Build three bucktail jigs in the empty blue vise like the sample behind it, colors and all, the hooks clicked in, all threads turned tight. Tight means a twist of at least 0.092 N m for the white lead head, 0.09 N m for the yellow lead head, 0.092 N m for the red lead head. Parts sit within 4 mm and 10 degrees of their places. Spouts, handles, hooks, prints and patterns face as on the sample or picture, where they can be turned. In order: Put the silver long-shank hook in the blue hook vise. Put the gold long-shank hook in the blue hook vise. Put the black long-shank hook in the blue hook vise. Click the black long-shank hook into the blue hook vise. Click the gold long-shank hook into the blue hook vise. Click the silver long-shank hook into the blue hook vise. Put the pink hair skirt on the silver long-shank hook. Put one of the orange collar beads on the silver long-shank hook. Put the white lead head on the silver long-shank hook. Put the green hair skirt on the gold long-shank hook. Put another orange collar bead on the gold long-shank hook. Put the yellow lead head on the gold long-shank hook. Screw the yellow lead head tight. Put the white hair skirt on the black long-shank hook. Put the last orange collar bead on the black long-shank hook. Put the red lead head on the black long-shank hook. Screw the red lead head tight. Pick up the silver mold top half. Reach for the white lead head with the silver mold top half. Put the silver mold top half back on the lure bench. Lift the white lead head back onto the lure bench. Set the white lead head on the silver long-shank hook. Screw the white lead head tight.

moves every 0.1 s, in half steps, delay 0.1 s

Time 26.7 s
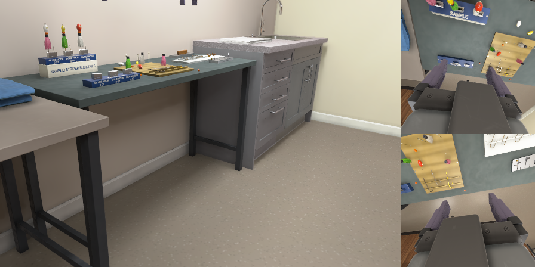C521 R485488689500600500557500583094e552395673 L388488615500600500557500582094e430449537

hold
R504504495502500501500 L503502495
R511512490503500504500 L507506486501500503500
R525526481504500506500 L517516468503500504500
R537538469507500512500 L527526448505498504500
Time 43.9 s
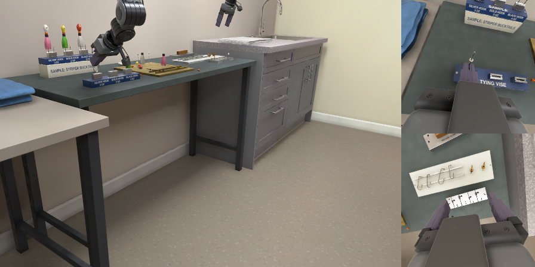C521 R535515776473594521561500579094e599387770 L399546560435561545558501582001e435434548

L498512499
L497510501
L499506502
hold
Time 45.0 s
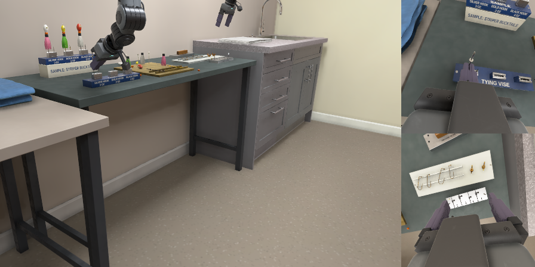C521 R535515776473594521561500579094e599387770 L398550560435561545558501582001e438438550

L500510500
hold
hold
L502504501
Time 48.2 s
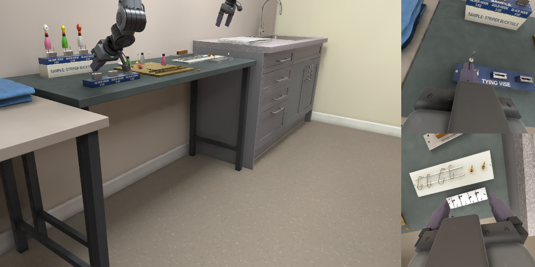C521 R535515776473594521561500579094e599387770 L398551560435561545558501582001e439439550

L501516498
L500520500
hold
L502522501
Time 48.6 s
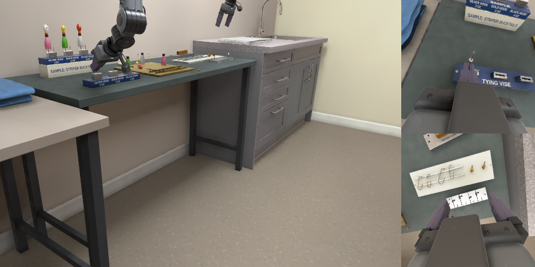C521 R535516776473594521561500579094e599387770 L398551559435559547558500581001e442441551

hold
hold
L500516500495498496500
L500510500
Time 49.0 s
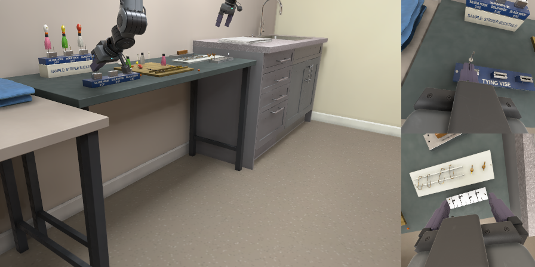C521 R535516775473594521561500579094e599387770 L398551559434559547558500582001e442442551

L500506500
L500500500
hold
L500500500
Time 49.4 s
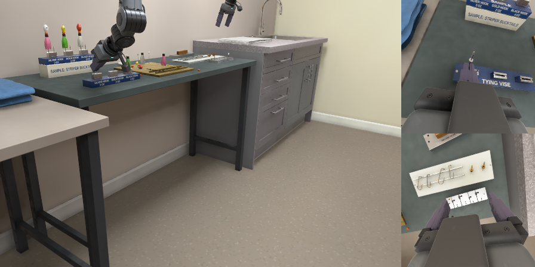C521 R535515776473594521561500579094e599387770 L398551560435561546557500582001e440440550

hold
hold
hold
L501498498
hold
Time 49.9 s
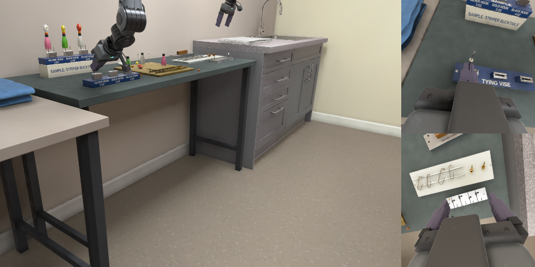C521 R535515776473594521561500579094e599387770 L398551560435561545557500582001e439439550

hold
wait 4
L500490500
L501482498
L501476498
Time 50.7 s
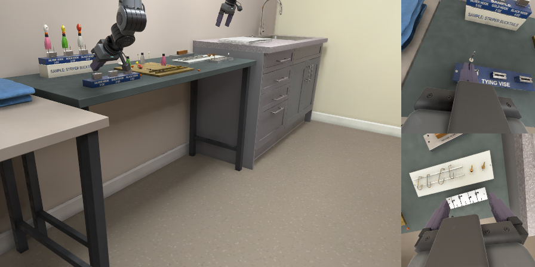C521 R535515776473594521561500579094e599387770 L399550560435561545557500582001e438438549

L502480501e482482497
L502494501e492498503
L499510502
L502518501
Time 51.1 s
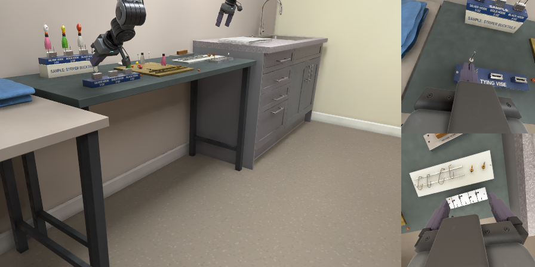C521 R535515776473594521561500579094e599387770 L399546559435561545557501582001e435434548

L500518500
L500516500
L500514500
L497514501
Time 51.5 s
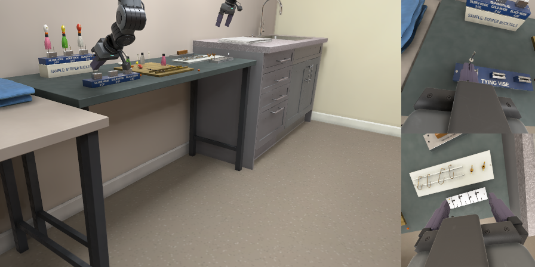C521 R535515776473594521561500579094e599387770 L399550560435561545557500582001e438438550

L497514501
hold
hold
L500504500
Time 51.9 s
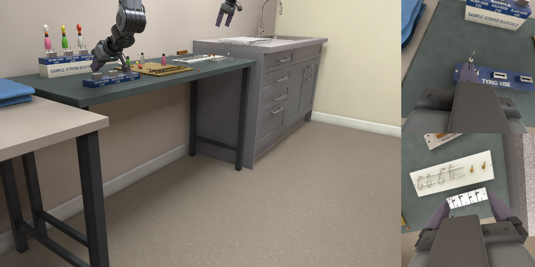C521 R535515776473594521561500579094e598387770 L398551559435561546558500582001e440440551

L502500501
hold
hold
L500500500
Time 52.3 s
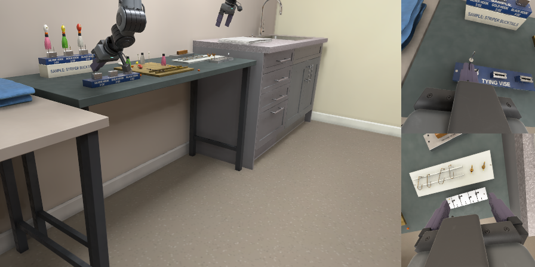C521 R535516776473594521561500579094e599387770 L399551560435561545557500582001e439439550

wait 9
L501500498500500500517
hold
hold
hold
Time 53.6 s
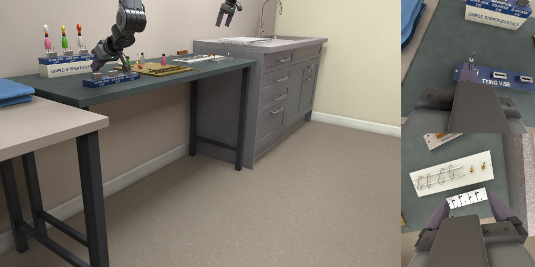C521 R535515776473594521561500579094e599387770 L399551560435561545557500582001e439439550

hold
hold
hold
hold
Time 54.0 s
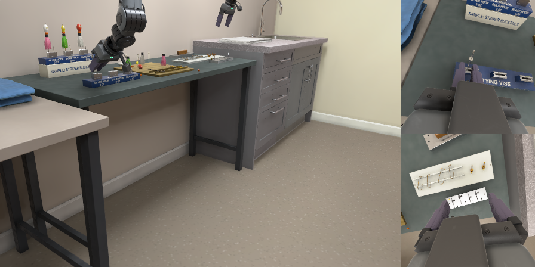C521 R535515776473594521561500579094e599387770 L399551559435561545557500582018e439439550

E507500
E526501
E554502
E586503
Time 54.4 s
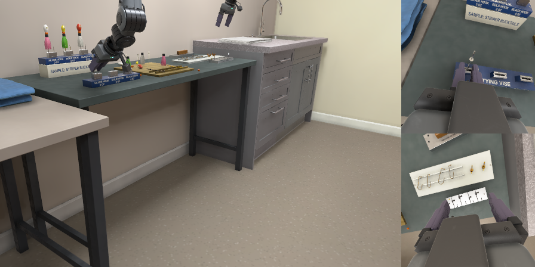C521 R535515776473594521561500579094e599387770 L399551559435561545557500582018e439439550

E615504
E638505
E651506
E655506
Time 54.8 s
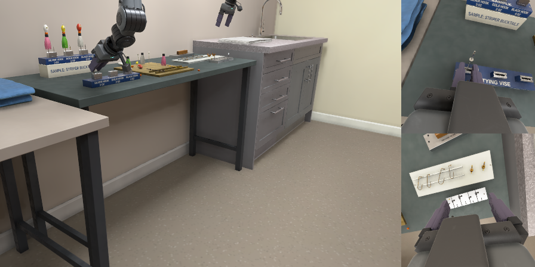C521 R535515776473594521561500579094e599387770 L399551559435561545557500582018e439439550

E648506
E632505
E608504
E576503
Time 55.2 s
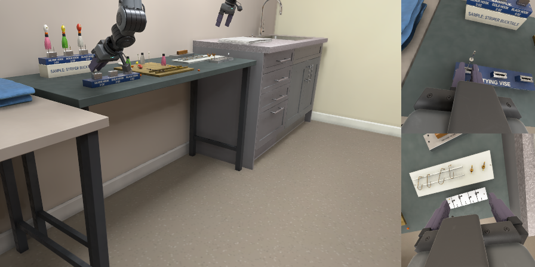C521 R535515776473594521561500579094e599387770 L399551559435561545557500582018e439439550

E543502
hold
hold
hold
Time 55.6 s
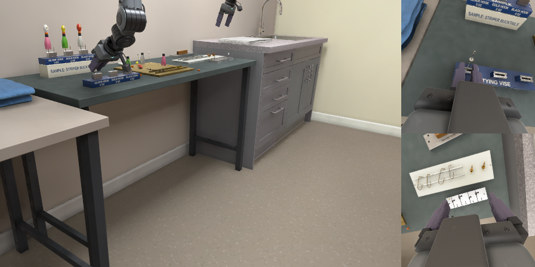C521 R535515776473594521561500579094e599387770 L399551559435561545557500582018e439439550

hold
hold
hold
L508494493
L521486490500500500540
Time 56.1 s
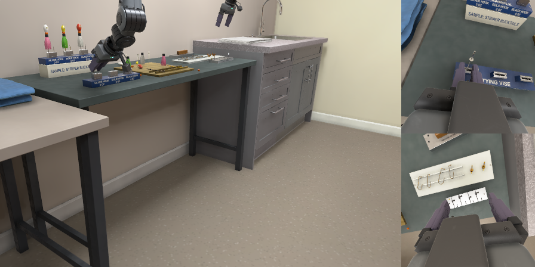C521 R535515776473594521561500579094e599387770 L399551559435561545557500582018e439439550

L541478493495500495540
L557474509490500488540
L559478540485502482540
L558488568482502480535e444442496
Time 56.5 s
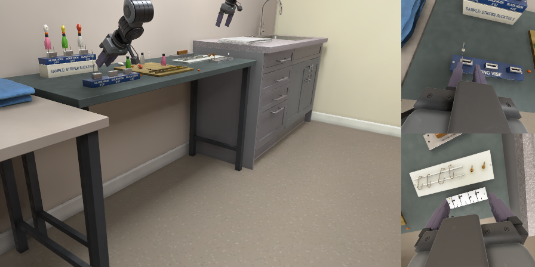C521 R535515776473594521561500579094e599387770 L409546560439567541557501582035e435432546

L555494586481502477500
L553496592481502475500
L553496592481502473500
L553498594479502473500
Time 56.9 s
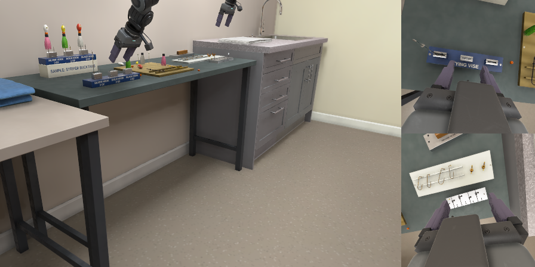C521 R535515776473594521561500579094e599387770 L421545578452582531558503581062e425421546

L550498595479502473500
L551498593481502473500e474502527
L551498591481502475500
L549500593481502475500
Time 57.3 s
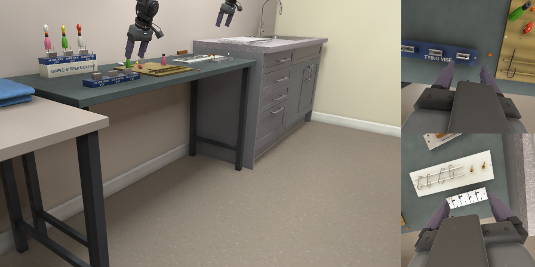C521 R535516776473594521561500579094e599387770 L432544599470594518560504580062e419418549

L548500589481502473500
L543500583481502475500
L543500581482500478500
L543502583483500476500e491562586
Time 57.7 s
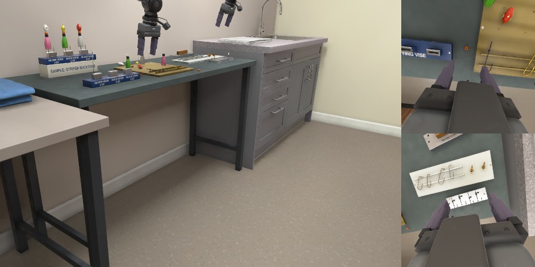C521 R535515776473594521561500579094e599387770 L442544618488599505563504578062e415425559

L545502584481500475500e495568603
L545502590479500475500e504570618
L551504591479500473500e512566628
L551506593479500473500
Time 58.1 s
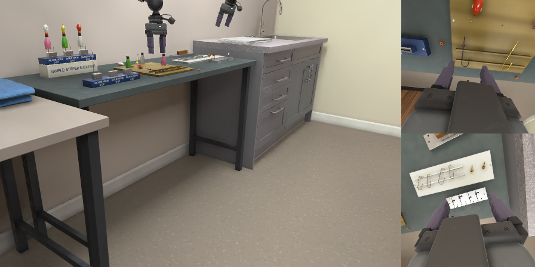C521 R535515776473594521561500579094e598387770 L452544637506600492564503576062e414439580

L548506589479500473500
L547506582481500475500
L540508568484502478500e521512609
L528512549489502483500e511498587
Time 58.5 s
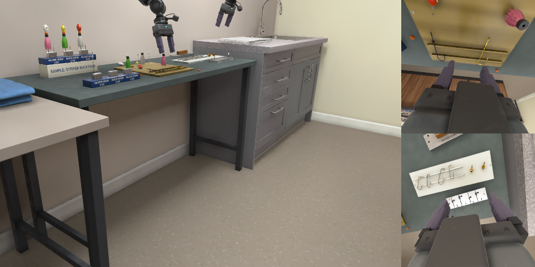C521 R535515776473594521561500579094e599387770 L463545656524594478565501576062e420449607

L516512530492500490500e512498556
L515512518495500493500
L511510513497500495500
hold
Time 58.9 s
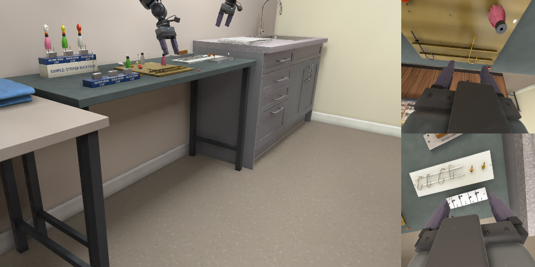C521 R535515776473594521561500579094e599387770 L467547662531591473566500575062e423449621

hold
hold
L500502500
hold
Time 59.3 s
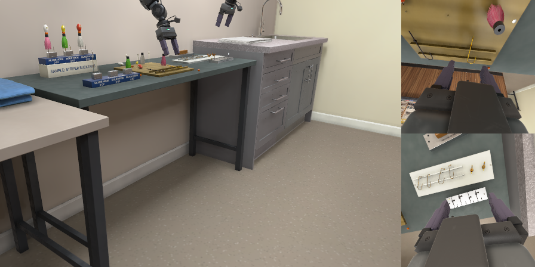C521 R535515776473594521561500579094e599387770 L467548663532591472566500575062e424449622

hold
hold
L503508497500500500460
L505518495500500500460
L510530490500500500460
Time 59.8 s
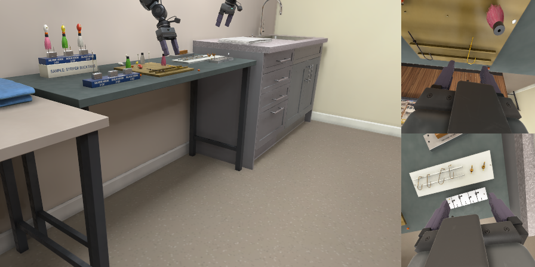C521 R535515776473594521561500579094e599387770 L467549662532591472566500575062e424449622

L515538489
L515542487500500500468
L513538489
L510532492
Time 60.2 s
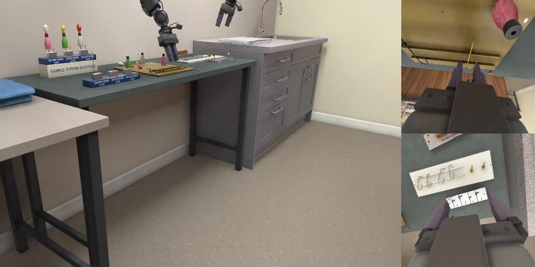C521 R535515776473594521561500579094e599387770 L470557660532591472566500575022e428452623

L508528494
L505522497
L502516498
hold
